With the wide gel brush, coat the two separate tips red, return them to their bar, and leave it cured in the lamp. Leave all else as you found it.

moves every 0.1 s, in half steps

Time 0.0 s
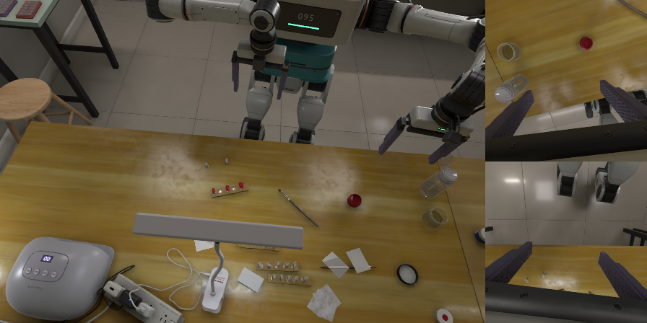C560 R513672412500600500598500479128e445617441 L618672355500600500402500521128e663617414

hold
R495498493496504503500
R485494481491508504500
R469486464479518509500
R452478445469528515500
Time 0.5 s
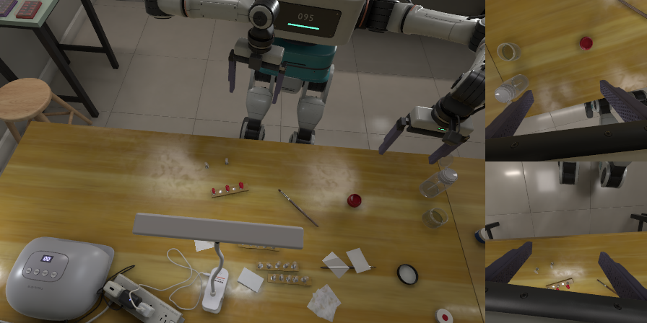C560 R508670406494599489595502469128e444615442 L618672355500600500402500521128e663617414

R441472433463534519500
R436472428460536520500
R438470429460536520500
R439468432463534519500
R450474444469528515500e510480503
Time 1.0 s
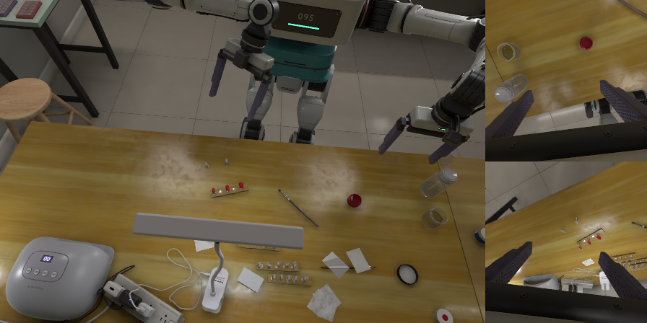C560 R491662387468587462579502438128e444610445 L618672355500600500402500521128e663617414

R466482462478518511500e509478505
R481490481487510507500e506482505
R492496494
hold
hold
B500500499
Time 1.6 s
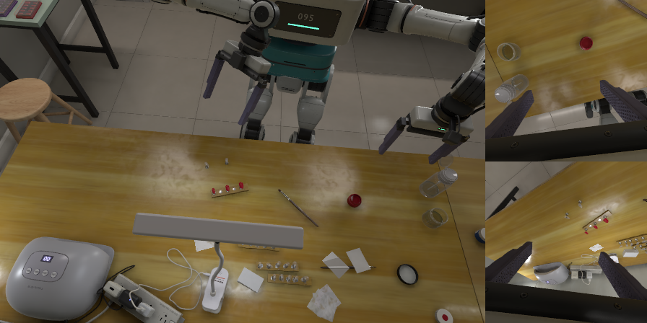C560 R487660383462582458574500433128e446606445 L618672355500600500402500521128e663617414

B500500492
B500500481
L498500499 B500500467
R497500501 B500500455
L497500501 B500500445
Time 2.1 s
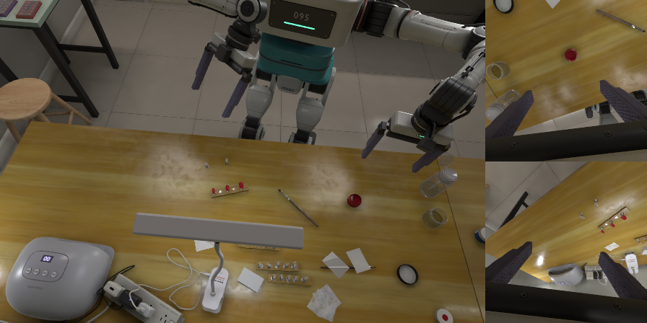C560 R475660392457582462566500425128e441606456 L601672349500600500405500532128e655617405

L497500501 B500500438
R499500502 B500500432
L498500499 B500500427
B500500425
B500500427
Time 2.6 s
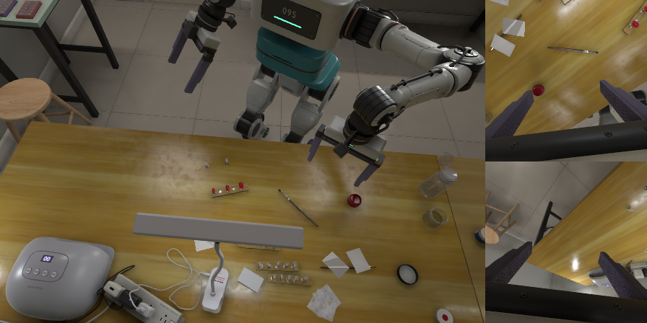C560 R450660419449582475543500410128e435606488 L560672343500600500418500557128e627617382

B500500431
B500500436
B500500443
B500500453
R501500498 L503500499 B500500465
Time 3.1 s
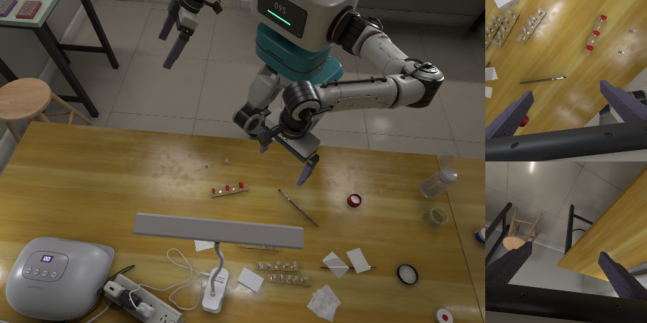C560 R436660444445582487523500403128e437607517 L527672346500600500432500573128e599616369

B500500477
L503500499 B500500489
R501500498 L503500499 B503500503
B509500517
B518500529
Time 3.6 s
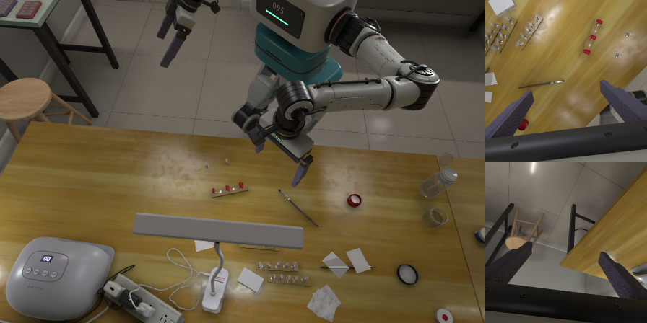C560 R435660441444582487523500403128e437606518 L526672344500600500432500573128e596617367

R500502496 L501502498 B525501541
B532502552
B537502561
L501500498 B540502567
B543503571
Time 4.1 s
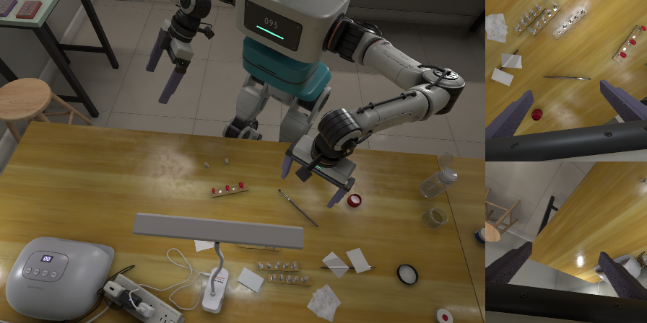C560 R436660401449582475544500410128e422606479 L547672326500600500417500556128e609617364

L502500501 B544503574
R501500498 B544503574
B543503571
B540503566
B535502559
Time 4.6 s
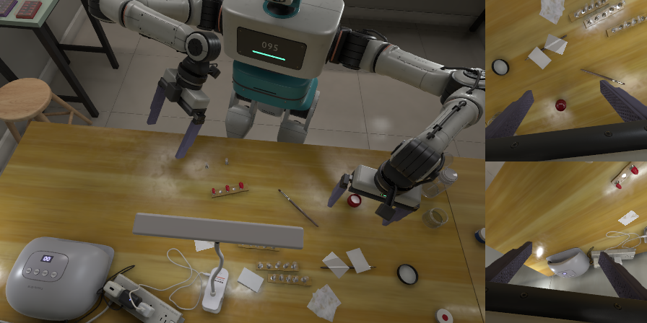C560 R451660354457582462566500425128e416606424 L578672312500600500405500532128e627617366

B530501550
B523501539
L498500499 B516501527
B508500514
R498498504 L497498501
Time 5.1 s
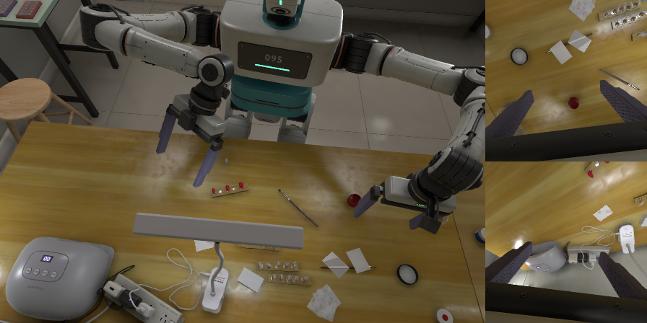C560 R460660336462582458574500433128e419606398 L591672308500600500402500521128e636617368

hold
hold
hold
hold
hold
R505510507504496500464 L491508504504494505460
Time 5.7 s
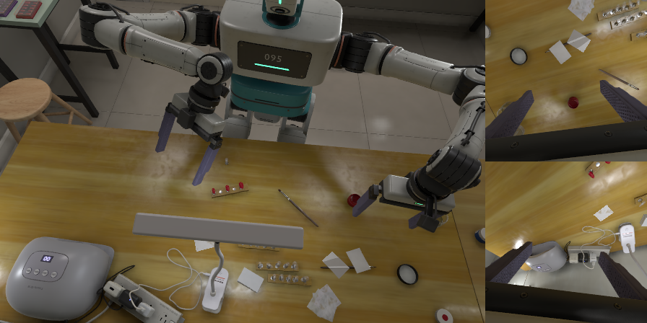C560 R460660337462582458574500433128e418606399 L590672309500600500402499520128e635617368

R514524516510492498460 L482518509510486507460
R525544529518484496460 L469530515517478511460
R535560541525476495460 L454542523523470517500
R543574552531470493464 L448548527526464518460
R548582559533466493500 L448548527529462518460
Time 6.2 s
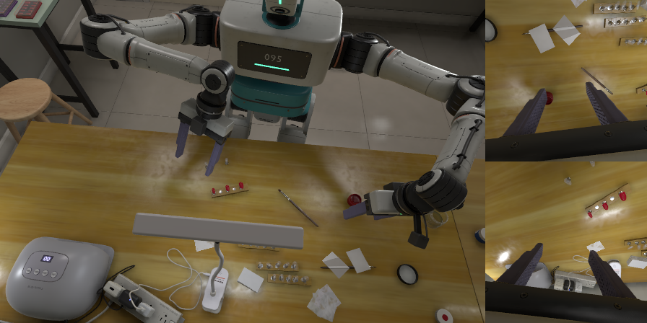C560 R469675348473592470587509452088e417612396 L579683315484597518401485492065e633621364

R550584560532464490500 L445548527532464517461
R552584561532464487500 L446546526535464516500e485528481
R550582560530464486500 L446546526535464514500e484524483
R550580560528464485500 L448546527535466511500
R545574556524466484500e498544490 L448546527538468509500
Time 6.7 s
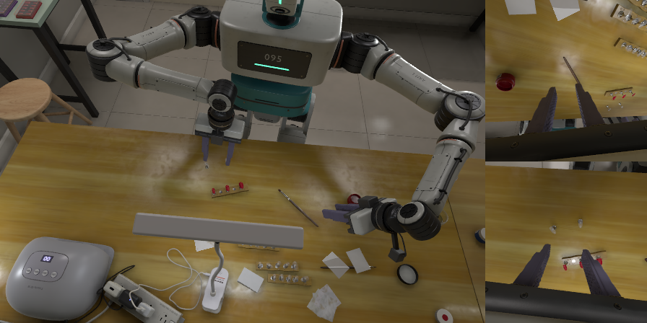C560 R483698364492599491599507487060e417624392 L564696322463584540413483454037e629629359

R539564550522468484500 L448544525539470507500
R529546535515478490500 L448544525539472507500
R518528521508488493500 L452540522537474506500
R509512509505494496500 L464530517529480504500
L477518510517488502500
